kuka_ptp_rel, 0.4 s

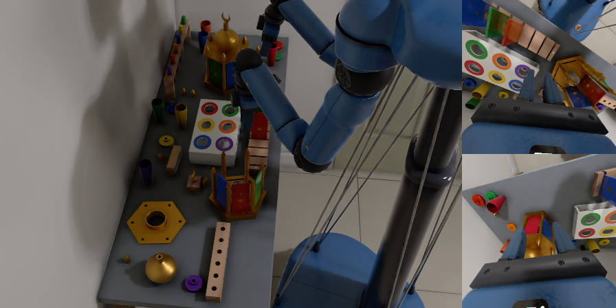R joints 23 4 112 0 -102 -36, 466 -379 213, 23 -9 -97, -21 97 -14, 54. L joints -38 11 100 0 -111 70, 409 -40 188, 0 0 -100, -54 84 0, 21. Torso joints 815. Base. Camera -1 1154 1404, 24 -63 -73, -93 -36 0

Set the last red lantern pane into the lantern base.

R: PTP_REL {A1 0.18, A2 -0.07, A3 0.09, A4 0.10, A5 0.00, A6 -0.13}
L: PTP_REL {A1 -4.20, A2 2.63, A3 -4.36, A4 -0.08, A5 1.70, A6 -2.56}
